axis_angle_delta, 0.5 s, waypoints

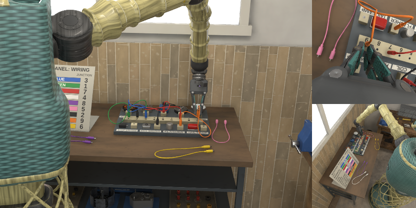R 522 -785 67, -39 9 -92, 22 97 1, 11. Base. Camera -1227 -275 775, 92 -16 -35, -17 -99 2

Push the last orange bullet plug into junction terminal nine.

position: 0.0 0.0 -0.6; rotation: 1.00 -0.09 0.01 0.1; gripper: 0.0
base: 0.0 0.0 0.0
